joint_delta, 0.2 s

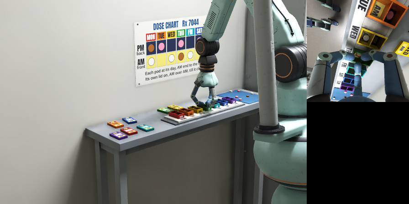R joints 4 25 121 1 27 4, 400 -29 880, 1 0 -100, 99 -17 0, 18, tips 0 -17 132, 15 8 132, -14 8 132. Torso joints 280. Base. Camera -861 1261 1416, 75 -60 -28, -63 -78 -2

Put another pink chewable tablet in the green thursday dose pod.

R500500500500500500504t500499500i501501500m497501500 B500500500
